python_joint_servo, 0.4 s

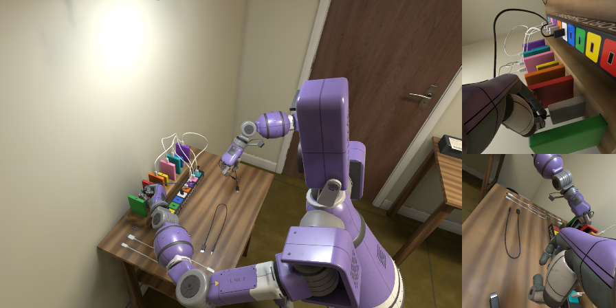R joints 100 75 -85 102 115 -53 -57, 462 -273 119, 2 3 -100, 34 94 4, 10, tips 17 30 106, 18 65 108, 6 43 74, -10 40 66. L joints 87 26 -74 72 21 -6 -29, 722 8 137, 94 -5 -35, 1 99 -12, 0, tips 13 -42 123, 22 -57 126, 6 -55 125, -10 -43 56. Torso joints 400. Base. Camera 177 598 1049, 24 -71 -66, -92 -38 8
right.servo_j([1.745, 1.311, -1.477, 1.779, 2.009, -0.917, -0.994])
right.gripper.move(0.010)
right.move_thumb(0.017, 0.030, 0.106)
right.move_index(0.018, 0.065, 0.108)
right.move_middle(0.006, 0.043, 0.074)
right.move_ring(-0.010, 0.040, 0.066)
left.servo_j([1.524, 0.450, -1.299, 1.265, 0.359, -0.105, -0.503])
left.gripper.move(0.000)
left.move_thumb(0.013, -0.042, 0.123)
left.move_index(0.022, -0.057, 0.126)
left.move_middle(0.006, -0.055, 0.125)
left.move_ring(-0.010, -0.043, 0.056)
torso.move(0.400)
base.move(0.000, 0.000, 0.000)

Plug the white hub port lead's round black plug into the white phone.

right.servo_j([1.746, 1.307, -1.477, 1.776, 2.009, -0.918, -0.993])
right.move_thumb(0.017, 0.029, 0.106)
right.move_middle(0.006, 0.044, 0.074)
right.move_ring(-0.010, 0.041, 0.065)
left.servo_j([1.512, 0.446, -1.299, 1.241, 0.358, -0.081, -0.503])
left.move_thumb(0.021, -0.081, 0.098)
left.move_index(0.019, -0.033, 0.114)
left.move_middle(0.005, -0.035, 0.113)
left.move_ring(-0.010, -0.042, 0.057)
